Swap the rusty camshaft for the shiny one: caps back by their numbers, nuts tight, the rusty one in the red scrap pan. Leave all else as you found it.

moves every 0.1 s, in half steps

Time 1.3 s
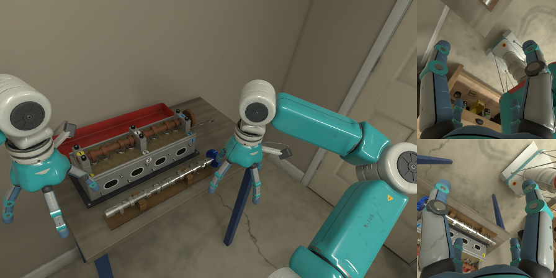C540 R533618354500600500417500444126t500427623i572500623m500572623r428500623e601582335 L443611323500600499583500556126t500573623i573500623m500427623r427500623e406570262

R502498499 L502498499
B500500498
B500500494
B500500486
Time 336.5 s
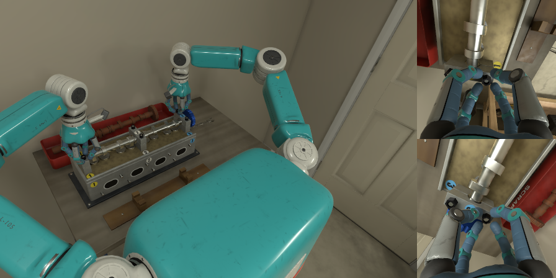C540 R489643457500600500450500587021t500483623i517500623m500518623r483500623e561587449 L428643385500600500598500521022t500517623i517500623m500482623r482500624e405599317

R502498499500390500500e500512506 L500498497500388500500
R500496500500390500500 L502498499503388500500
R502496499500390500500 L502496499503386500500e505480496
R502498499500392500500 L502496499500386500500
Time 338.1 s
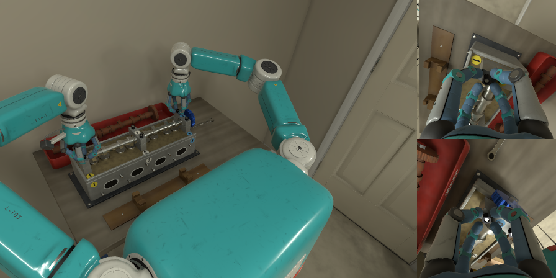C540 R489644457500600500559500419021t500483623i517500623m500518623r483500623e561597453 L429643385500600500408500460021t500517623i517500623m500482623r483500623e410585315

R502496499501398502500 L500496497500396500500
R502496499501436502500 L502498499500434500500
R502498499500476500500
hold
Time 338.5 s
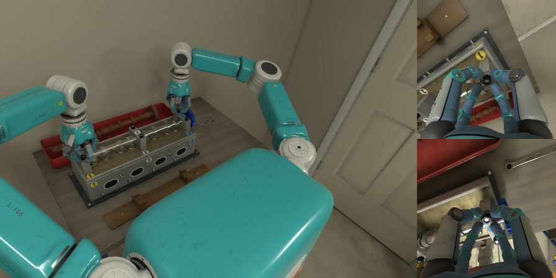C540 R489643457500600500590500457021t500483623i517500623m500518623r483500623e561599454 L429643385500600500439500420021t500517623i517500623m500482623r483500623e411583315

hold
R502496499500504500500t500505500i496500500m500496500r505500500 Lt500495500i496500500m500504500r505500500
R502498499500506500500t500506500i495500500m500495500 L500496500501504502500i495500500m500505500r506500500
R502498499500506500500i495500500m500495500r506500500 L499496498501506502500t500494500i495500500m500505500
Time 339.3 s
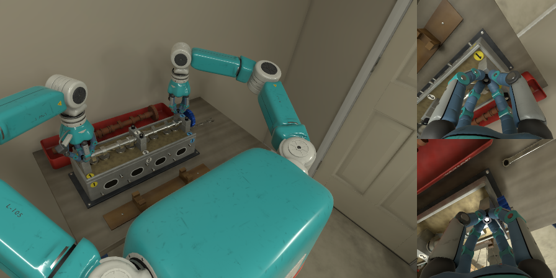C540 R489643457500600500581500441010t500489625i514500624m500512624r488500624e561599454 L428643385500600500425500434013t500513624i512500624m500487624r489500625e411584315

R502500499500592500500t500518487i473500482m500475482r526500481 L502498499500598500500t500479488i475500482m500525482r526500481
R502498499500602500500t500525482i466500473m500468473r534500473 L502498499500610500500t500477487i472500478m500529479r530500478
R502498499500606500500e502488496 L502496499500612500500t500482490i477500484m500524484r524500484
R502496499500606500500i468500475r532500475 L502496499498612501500
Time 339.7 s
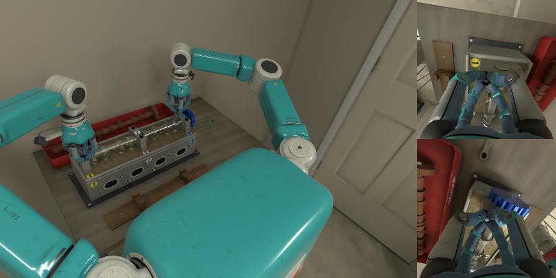C540 R489644457500600500521500402007t500490623i511500623m500511623r490500623e562596453 L428643385501600500400500505009t500510623i511500623m500488623r491500623e409588315

R503496497502606499500r531500475 L503496497498614501500i475500483m500525483r523500484
R503496497500606500500e500490497 L502496496500614500500t500481488i474500481m500526482r525500482
R502496496501606502500 L502496496500612500500t500480487i472500479m500528480r526500481
R502496496500606500500e500484494 L500496497500612500500t500478485i469500476m500530477r529500477
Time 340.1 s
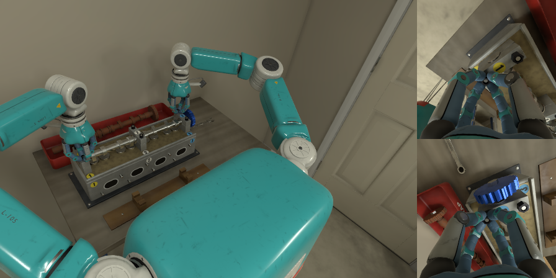C540 R489644457500600500446500416007t500490623i511500623m500511623r490500623e562594452 L429643385501600500437500578009t500511623i511500623m500489623r491500623e407592316

R500496497500606500500 L500496497500612500500t500477483i468500473m500532474r530500475
R500496497500606500500 L499496496501612502500m500532475r530500476
R500496497500606500500 L497496497501612502500t500477484e496510498
R500496497500606500500 L497496497498612501500
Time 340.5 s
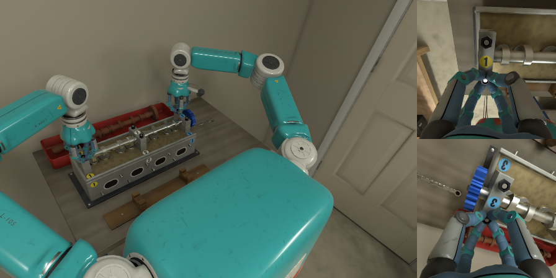C540 R489644457501600500402501479007t500490623i511500623m500511623r490500623e561592451 L429643385500600500515500599007t500510622i512500623m500489622r492500622e406595316

R500496497500606500500e500486494 L496496498498612501500
R500496497500606500500 L497496500500612500500
R500496497501606502500e502484493 L497496500500612500500
R500498497501606502500 L498496501500612500500
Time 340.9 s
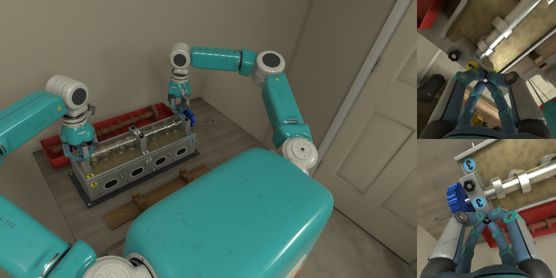C540 R489644457501600500416500554007t500490623i511500623m500511623r490500623e562589450 L429643385500600499583500555007t500510623i512500623m500489622r492500622e406598317

R500498497500608500500 L498496501500614500500m501531475r528500477
R500498497500608500500e499484493 L498496501500614500500m501531475
R500498497501604502500 L500496503500612500500i467500473m502531476
R500498497501594502500 L500496503500612500500m502531476
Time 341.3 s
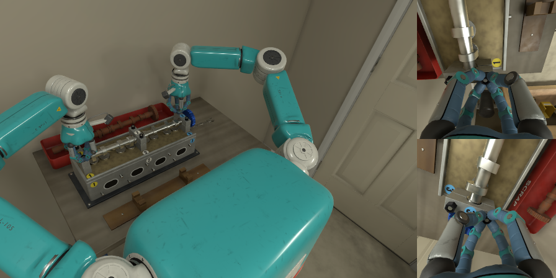C540 R489644457500600500479500598007t500491623i511500623m500511623r490500623e561586449 L428643385500600499597500475007t500510623i512500623m500489622r492500622e405601317

R499498498498584501500e499486493 L503498503500612500500m502531476
R500498500498568501500 L503498503500614500500m502530476r528500478
R500498500500554500500 L504498502500614500500m502531476
R502498499500546500500 L504498502500614500500m502531476e500508503
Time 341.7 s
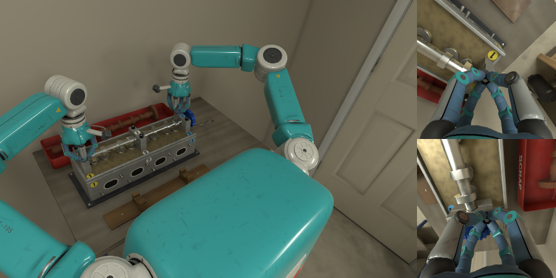C540 R489644457500600500531500595007t500491623i511500623m500511623r490500623e561583447 L428643385500600500547500412007t500510623i512500623m500489622r492500622e404604318

R502498499500546500500 L504498502500606500500t501478484m502531475
R502498499500546500500 L506496500500566500500t501478484m502531475
R502498499500546500500 L506496500498526501500t501478484m503531475
R502498499501546502500 Lt501478484i467500472m503531475
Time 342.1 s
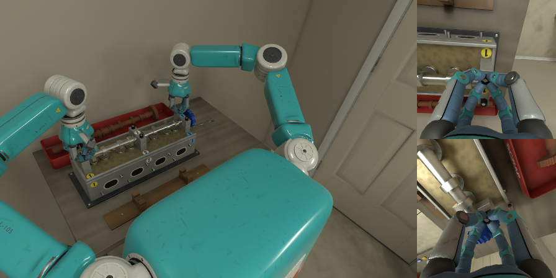C540 R489644457500600499561500579007t500490623i511500623m500511623r490500623e561583447 L428643385500600500498500400007t500510623i512500623m500489622r492500622e404605318

R502498499501544502500e498488494 L504498499500500500500t501478485m503531476
R502498499500532500500 Lt501478485m503531476
R502498499500522500500 Lt501478485m503531476
R502496499500516500500 Lt501478484m503531475
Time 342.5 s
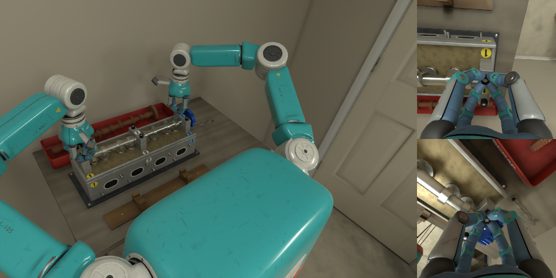C540 R489644457500600500578500562007t500490623i511500623m500511623r490500623e561581446 L428643385500600500498500400007t500510623i512500623m500489622r492500622e404605318

R502496499500516500500 Lt501478484m503531475
R502498499500516500500 Lt501478484m503531475
R502498499500516500500 Lt501478484m504531475r527501478
R502496499500516500500m500468473r531499476 Lt501478484m504531475
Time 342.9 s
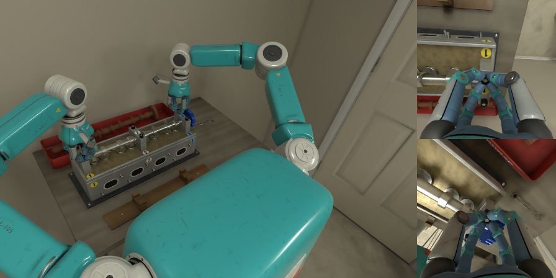C540 R489644457500600500585500553007t500490623i511500623m500511623r490500623e561581446 L428643385500600500498500400007t500510623i512500623m500489622r492500622e404605318

R502496499500516500500 Lt501478484m504531475
R502496499500500500500 L502496499t501478485m504531475r527501479
Lt501478484m504531475
Lt501478484i466501472m504531475
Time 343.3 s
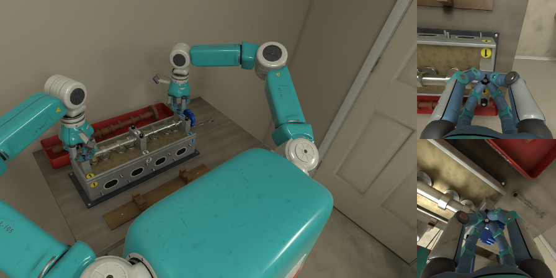C540 R489644457500600500586500551007t500490623i511500623m500511623r490500623e561581446 L428643385500600500498500400007t500510622i512500623m500490622r492500622e404605318

Lt501478485m504530476
Lt501478485m504531476r526501480
Lt502478485m504530476
L504496499t502482489i470501478m505526482r521501486
L507496499t502484491i473501482m505522485r517501490
Lt502486492i476501484m505520487r514501492
Lt501487493i478501486m505518489r512501493
Lt501488493i479501486m505517489r511501493
Lt501489494i479501487m505516490r510501494
Lt501489494i480501488m505516491r509501495
Ri469499476m501468473r530499477 Lt501489494m505516491r509501495
L506498500t501489494i481501488m505515491r509501495
Lt501490494m505515491
Lt501490495i481501489m505515492r508501496
Lt501490495m505515492r508501496
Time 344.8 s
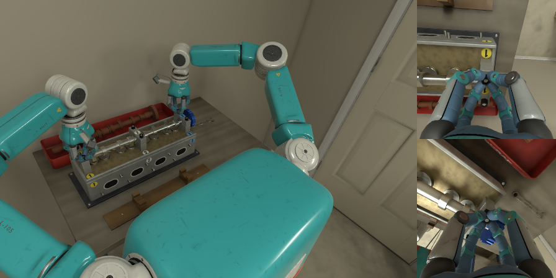C540 R489644457500600500586500551007t500490623i511500623m500511623r490500623e561581446 L428643385500600500498500400009t500511623i512500623m500488623r490500623e405605318

L502496499500500500500t501489495i482501489m505515492r508501496
Lt501489495i482501489m505515492r509501496
Lt501489495i482501489m505515492r509501496
Lt501489494i482501489m505515491r509501495
L502498499t501489494i482501489m505515491r509501495
Lt501495497i490500495m503508496r504500498
L504496499500498500500t500500501i499500500m500500501r500500501
L506496500500496500500t500502500i501500500m500499500r498500500
L506496500502494499500t500503500i503500500m500497500r497500500
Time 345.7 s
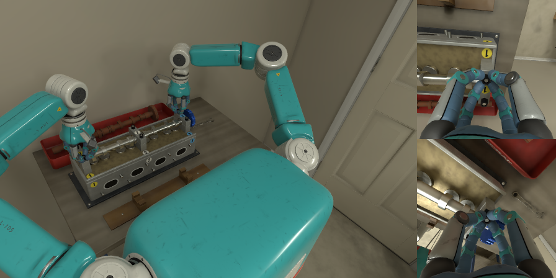C540 R489644457500600500586500551007t500490623i511500623m500511623r490500623e561581446 L428643385500600499500499400013t500513624i513500623m500487624r488500624e405605319

L504498499503484500500t500503499i504500499m500496499r497500499
L502498499501468502500t500505499i505500500m500495500r494500499
L502496499500442500500t500503499i503500500m500497500
L502496499500412500500
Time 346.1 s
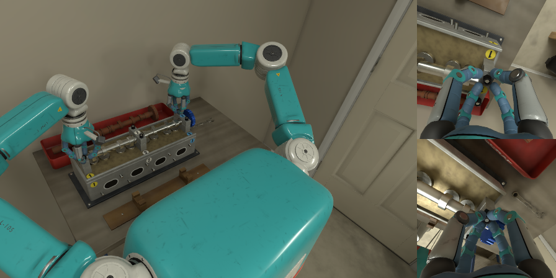C540 R489644457500600500586500551007t500490623i511500623m500511623r490500623e561581446 L429643385500600500532500405021t500517623i517500623m500483623r483500623e405604318

Ri469499476m501468473r530499478 L500496497500394500500r499500500
Ri469499476r530499478 L499498498500390500500
Ri469499476r530499478 L500498500500390500500
Ri469499476m501468472r530499477 L502496499503388500500e503482497
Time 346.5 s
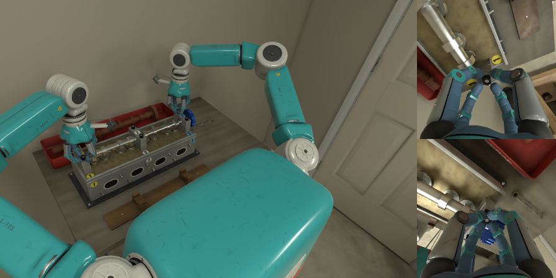C540 R489644457500600500586500551007t500490623i511500623m500511623r490500623e561581446 L429643385500600499591500459021t500517623i517500623m500483623r482500623e405603318

Ri469499476m501468472r530499477 L502496499503388500500
Ri469499476m501468472r530499477 L500496497500388500500
Ri469499475m501468472r530499477 L502498499500388500500
Ri469499476m501468473r530499478 L502496499500388500500
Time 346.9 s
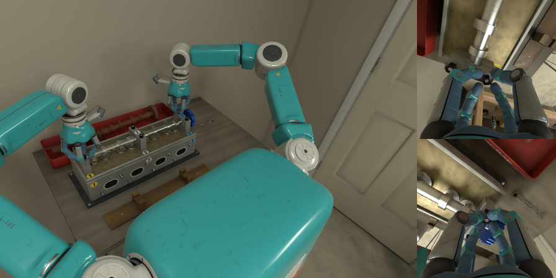C540 R489644457500600500586500551007t500490623i511500623m500511623r490500623e561581446 L428643385500600499592500540021t500517623i517500623m500483623r482500623e406599317

Ri469499476m501468473r530499478 L503498497500388500500
Ri469499476m501468472r530499478 L502498499501390502500
Ri469499476m501468472r530499478 L502496499501390502500e505478493
Ri469499476m501468472r530499478 L502496499502388499500
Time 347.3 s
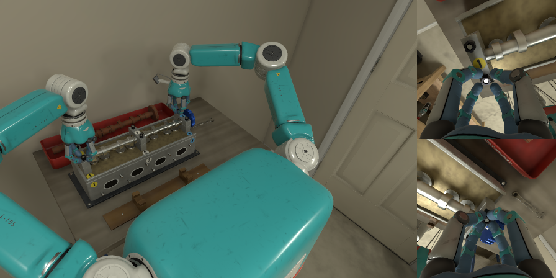C540 R489644457500600500586500551007t500490623i511500623m500511623r490500623e561581446 L429643385500600500533500594021t500517623i517500623m500483623r482500623e406596317

Ri469499476m501467472r530498478 L502496499502388499500
Ri469499476m501468472r530498478 L502498499500388500500
Ri469498476m501467472r530498478 L502496499501390502500
Ri469498476m501467472r530498478 L502496499501390502500
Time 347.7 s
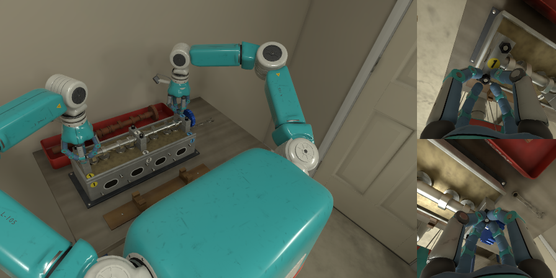C540 R489644457500600500586500551007t500490623i511500623m500511623r490500623e561581446 L428643385500600500453500588021t500517623i517500623m500483623r482500623e407593316

Ri469498476m501467472r530498478 L500498497500388500500
Ri469498476m501467472r530498478 L502498499502388499500e507480496
Ri469498476m501467472r529498478 L502496499502388499500
Ri469498476m501467472r529498478 L502496499500388500500
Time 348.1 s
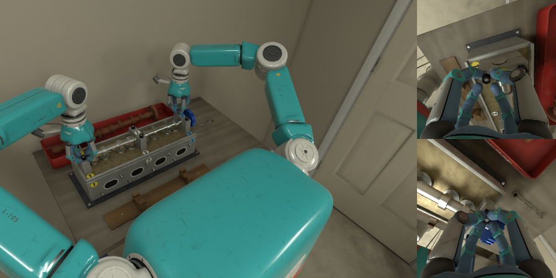C540 R489644457500600500586500551007t500490623i511500623m500511623r490500623e561581446 L429643385500600500403500525021t500517623i517500623m500483623r482500623e408589315

Ri469498476m501467472r529498478 L502498499500388500500
Ri469498476m501467472r529498478 L502496499500390500500
Ri469498476m501467472r529498478 L502496499500390500500
Ri469498476m501467472r529498478 L502496499500388500500
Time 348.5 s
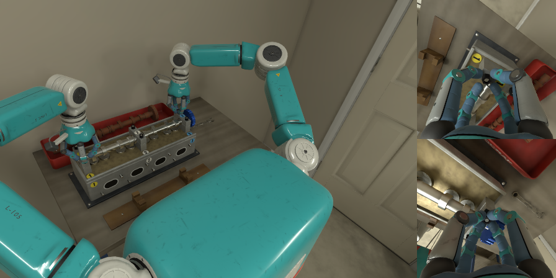C540 R489644457500600500586500551007t500490623i511500623m500511623r490500623e561581446 L429643385500600500416500446021t500517623i517500623m500483623r482500623e410586315

Ri469498476m501467472r529498478 L502498499502412499500
Ri469498476m501467472r529498478 L502496499500458500500
Ri469498476m501467472r529498478 L500498497500490500500
Ri469498476m501467472r529498478
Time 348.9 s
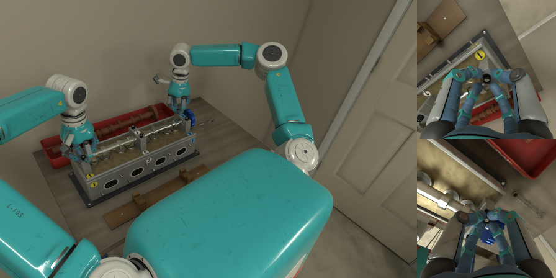C540 R489644457500600500586500551007t500490623i511500623m500511623r490500623e561581446 L428643385500600500435500424021t500517623i517500623m500483623r482500623e411584315

Ri469498476m501467472r529498478
Ri469498476m501467472r529498478 Lt500496500i495500500m500505500r505500500
Ri469498476m501467472r529498478 L502498499500502500500
Ri469498476m501467472r529498478 L502498499500504500500t500496500i495500500m500506500r505500500
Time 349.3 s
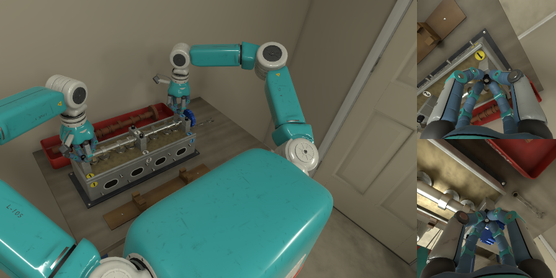C540 R489644457500600500586500551007t500490623i511500623m500511623r490500623e561581446 L428643385500600500434500425015t500514623i514500623m500486624r486500623e411584315

Ri469498476m501467472r529498478 L502498499501506502500t500496500i495500500m500506500r506500500
Ri469498476m501467472r529498478 L502498499501516502500t500496500i497500500m500506500r505500500
Ri469498476m501467471r529498478 L502498499500532500500t500501500i500500499r501500499e500500500
Ri469498476m501467471r529498478 L502500499500556500500t500491495i486500492m500514492r514500492
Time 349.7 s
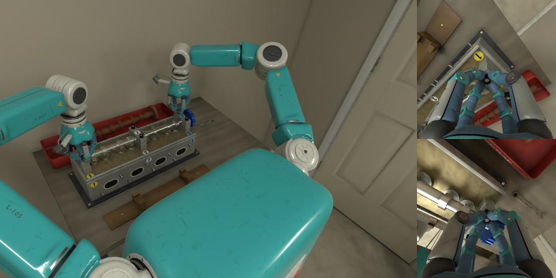C540 R489644457500600500586500551007t500490623i511500623m500511623r490500623e561581446 L429643385500600501422500438011t500513624i513500624m500489625r488500624e411584314

Ri469498476m501467471r529498478 L502500499498584501500t500483489i474500482m500526481r525500482
Ri469498476m501467471r529498478 L500498497498602501500t500476483i467500474m500532472r532500474
Ri469498476m501467471r529498478 L500498497498610501500t500477484i468500475r530500476
Ri469498476m501467471r529498478 L502498496498610501500m500534470r528500478
